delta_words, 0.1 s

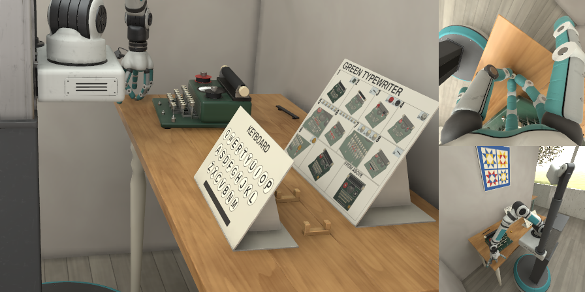R -234 563 2080, 0 100 0, 99 0 -12, 9, tips 0 -12 146, 97 -32 141, 8 11 146, -7 10 146, -97 -32 141. Base. Camera 580, 2 33 94, 100 -7 0

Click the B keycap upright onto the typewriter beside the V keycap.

R down 4 ccw 1 open 2t500500500i500500500m501501500r499501500l499500500 B500500500
